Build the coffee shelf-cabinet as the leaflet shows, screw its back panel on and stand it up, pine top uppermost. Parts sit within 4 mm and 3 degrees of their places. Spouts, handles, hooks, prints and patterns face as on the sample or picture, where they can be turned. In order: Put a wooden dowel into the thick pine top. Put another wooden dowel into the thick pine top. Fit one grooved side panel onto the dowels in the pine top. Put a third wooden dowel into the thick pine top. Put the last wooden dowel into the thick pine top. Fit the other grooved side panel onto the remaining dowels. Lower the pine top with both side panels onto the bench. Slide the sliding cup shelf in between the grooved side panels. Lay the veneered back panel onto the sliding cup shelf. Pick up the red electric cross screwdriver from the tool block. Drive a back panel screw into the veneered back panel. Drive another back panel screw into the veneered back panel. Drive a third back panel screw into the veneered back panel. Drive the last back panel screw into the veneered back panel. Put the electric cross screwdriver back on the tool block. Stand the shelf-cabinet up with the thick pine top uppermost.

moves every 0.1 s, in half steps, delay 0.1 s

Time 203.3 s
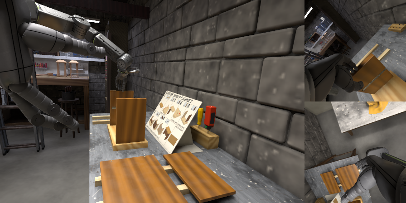C511 R479508300560542568472591469081t513490603i518589604m503590605r489590602l476588586e394464244 L457535514494600503527505404032t512483604i517438604m503438605r489437603l477436592e402452486

hold
Li501499502m501500501
hold
Li501497502m501498501
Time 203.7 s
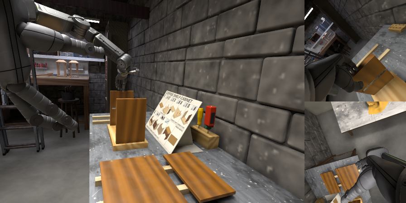C511 R478508300560542568472591469081t513490603i518589604m503590605r489590602l476588586e394464244 L457535514495600504527505404029t512483604i518441604m503440605r489437603l477436592e402453486

Lm500497501
Li501494503
hold
Li501492503m499496501
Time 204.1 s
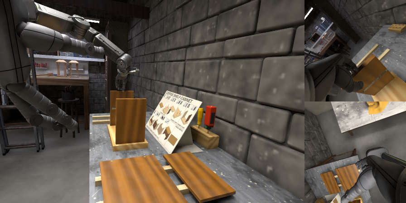C511 R478508300560542568472591469081t513490603i518589604m503590605r489590602l476588586e394464244 L457535514495600504527505404028t512483604i518443604m504440605r489437603l477436592e402453486

Li501490503m500497501
Li501488503m500497501
Li501486503
Li501485502
